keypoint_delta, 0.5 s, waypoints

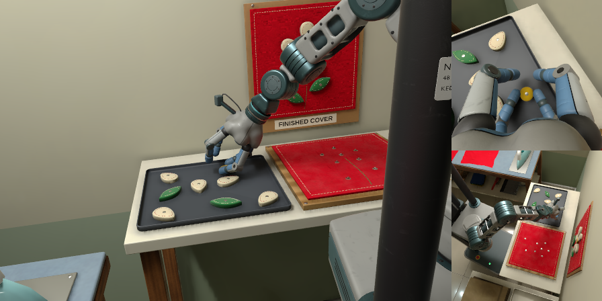R -47 387 888, -60 77 21, 74 45 50, 45, tips 0 -31 157, 31 0 156, 0 32 157, -32 0 157. Camera 409, -3 38 93, 100 8 0

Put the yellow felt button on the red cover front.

R508470499504503502497499497t500501500i499500500m500497499r503500499
